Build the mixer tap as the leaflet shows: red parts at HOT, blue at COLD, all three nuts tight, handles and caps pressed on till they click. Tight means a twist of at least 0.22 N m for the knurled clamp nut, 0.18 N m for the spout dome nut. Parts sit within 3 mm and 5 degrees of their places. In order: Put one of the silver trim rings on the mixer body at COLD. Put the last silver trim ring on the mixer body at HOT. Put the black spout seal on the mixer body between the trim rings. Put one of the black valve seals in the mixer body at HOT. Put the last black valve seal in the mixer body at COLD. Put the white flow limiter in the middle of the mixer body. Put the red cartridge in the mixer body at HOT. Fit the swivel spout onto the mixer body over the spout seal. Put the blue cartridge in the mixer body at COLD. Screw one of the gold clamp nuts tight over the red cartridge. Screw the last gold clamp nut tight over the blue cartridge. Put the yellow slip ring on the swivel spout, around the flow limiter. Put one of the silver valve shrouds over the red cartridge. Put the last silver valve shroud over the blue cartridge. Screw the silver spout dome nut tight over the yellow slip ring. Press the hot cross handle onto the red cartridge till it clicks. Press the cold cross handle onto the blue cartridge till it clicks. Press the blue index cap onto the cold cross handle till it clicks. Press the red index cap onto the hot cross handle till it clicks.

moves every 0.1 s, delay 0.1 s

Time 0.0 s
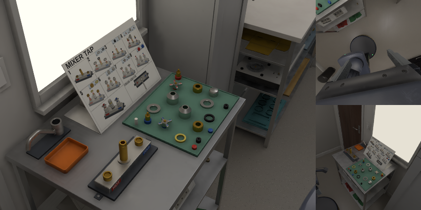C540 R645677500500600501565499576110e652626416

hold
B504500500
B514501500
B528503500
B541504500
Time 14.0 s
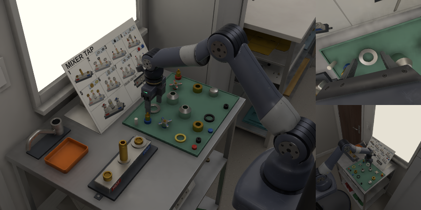C540 R497761549499600501553500585071e553658503

hold
hold
R501499500500500500472
hold
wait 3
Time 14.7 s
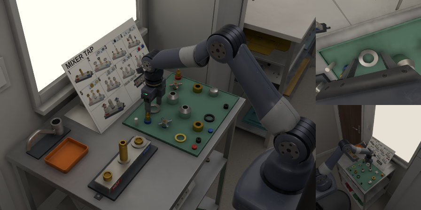C540 R497762549499600501553500585071e553658504

hold
hold
hold
hold
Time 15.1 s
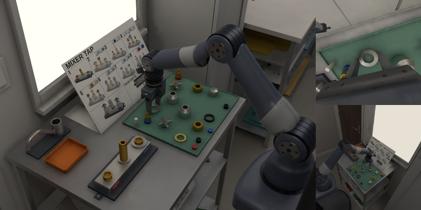C540 R497762549499600501553500585054e553658504

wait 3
R500485499
R499470496
R494461483
R489459468
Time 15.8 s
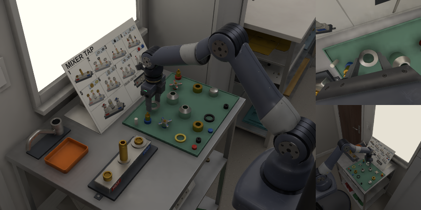C540 R497756548499600501553500585054e554655502

R485461458
R482466452
R481471448
R481474447
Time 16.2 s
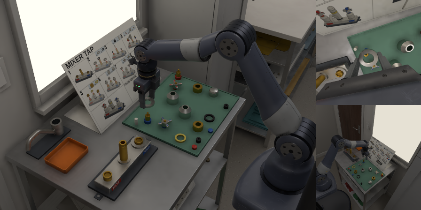C540 R489738528499600501553499585054e556646487

R480478447
R479481445
R480484444
R480487444
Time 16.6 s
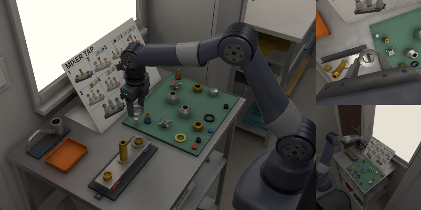C540 R481730508499600501553499585054e556643479

R478491442
R478496444
R479501443
R480508445
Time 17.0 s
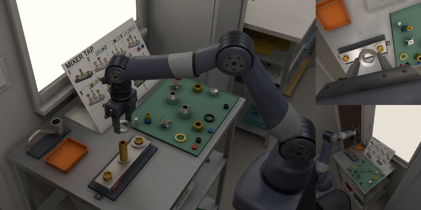C540 R471726483499600501553500585054e551645468

R481519449
R483529455
R488535468
R494535481
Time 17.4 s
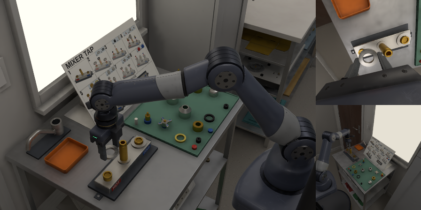C540 R462734460500600501553500585054e543652459

R498528492
R500520497
R501510500
R501503500
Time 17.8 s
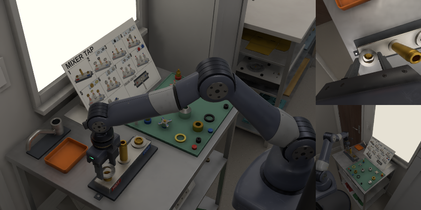C540 R459747455499600500553500585054e538657457

hold
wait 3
R501498501
hold
R501499501
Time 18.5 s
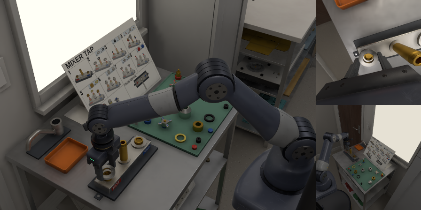C540 R459748455499600500553500585054e538657457

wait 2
R502501500
R503503500
R502506500
R501509500
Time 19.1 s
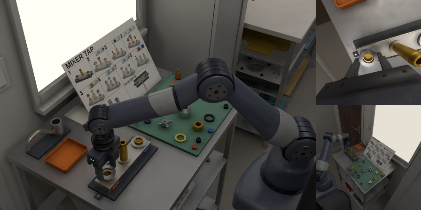C540 R460749455499600500553500585054e538657457

R501511500
R501510501
R502508501
R501506500
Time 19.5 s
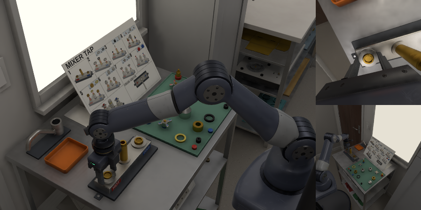C540 R459753455499600500553500585054e536659457

R501503500
hold
hold
R501503500500500500514
hold
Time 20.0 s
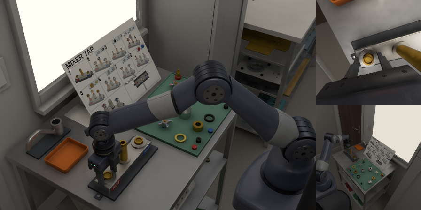C540 R460754455499600500553500585054e536659457

hold
hold
R501491500
R502474502
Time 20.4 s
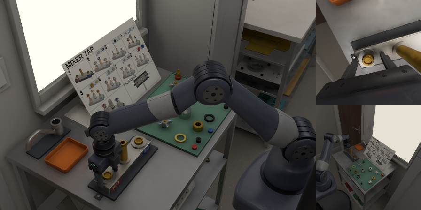C540 R460755455499600500553500585068e536659457

R507456506
R514445511
R523446519500500500488
R532453528
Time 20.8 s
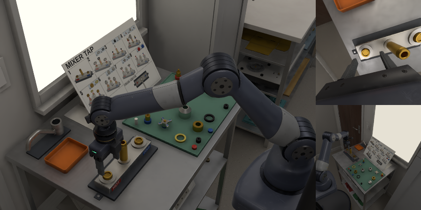C540 R464735458499600500553500585068e546648459

R540466535
R546478539
R549489542
R550497543
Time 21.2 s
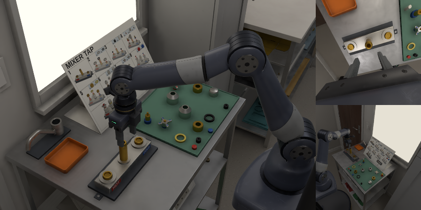C540 R481723474499600500553501585056e564636465

R550504543
R549509542
R550513543
R549516542
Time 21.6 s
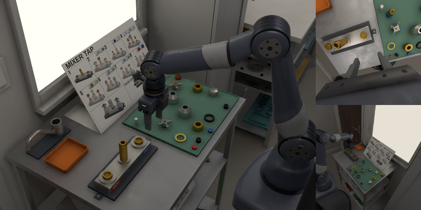C540 R503725492499600500553501585056e577630469

R548519541
R547521541
R547523541
R546525540
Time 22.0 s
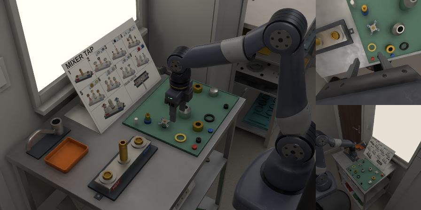C540 R521733508499600500553500585056e583629473

R545527540
R543528538
R540528535
R534527530
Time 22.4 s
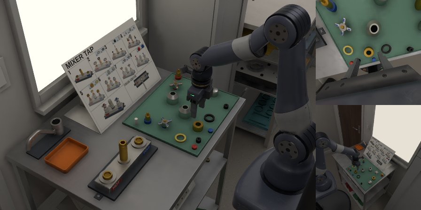C540 R540744525499600500553500585056e586630480

R525523523
R517519515
R509512508
hold
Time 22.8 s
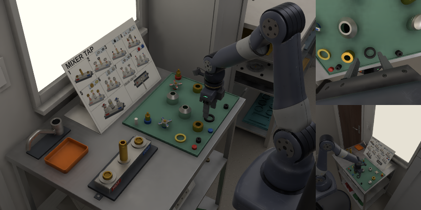C540 R552755535499600500553500585056e585633490

hold
hold
hold
R500500500
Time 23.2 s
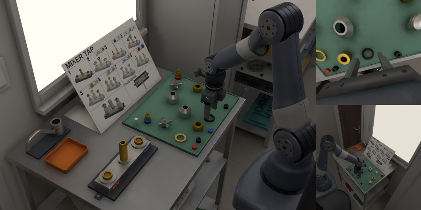C540 R553756536499600501553499585056e585633491

hold
hold
R500500499
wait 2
R500502500
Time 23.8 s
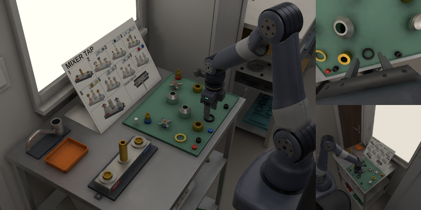C540 R553756535499600501553499585056e585633491

R500505500
R500510500
R501513500
R501513500
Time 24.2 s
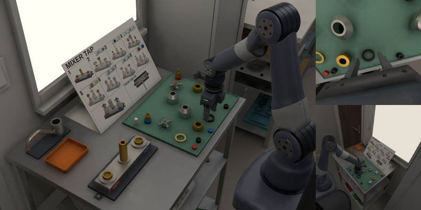C540 R552759535500600501553499585056e584634492

R500509500
R500504500
hold
hold
